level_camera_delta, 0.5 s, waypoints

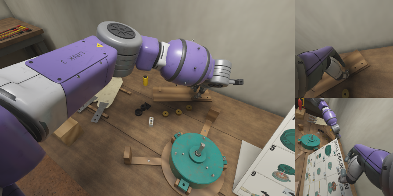R 478 169 55, 0 100 0, -34 0 94, 16, tips 17 25 106, 17 69 108, 6 44 74, -10 40 66. L 217 444 447, 0 100 5, 1 5 -100, 11, tips 15 -29 125, 15 -65 125, 6 -44 74, -10 -40 66. Base. Head 32 47. Camera 490, 0 73 68, 100 0 0

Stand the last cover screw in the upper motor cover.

R500500500500500500501t500500500i500500500m500500500r500500500 L500518500500500500499t500500499i501500500m500500500r499500499 B500500500
